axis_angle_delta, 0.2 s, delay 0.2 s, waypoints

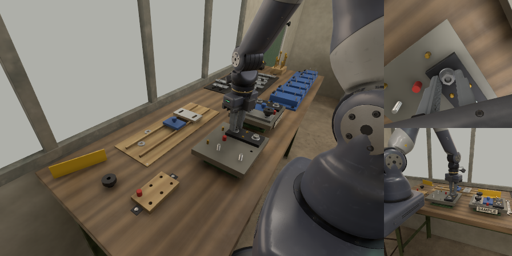R 357 -204 83, -1 0 -100, -33 -94 0, 24. Base. Camera 157 352 438, 48 -69 -54, -81 -58 2

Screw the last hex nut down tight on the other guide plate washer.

position: -0.1 0.0 -0.1; rotation: 0.00 0.00 1.00 54.4
base: 0.0 0.0 0.0
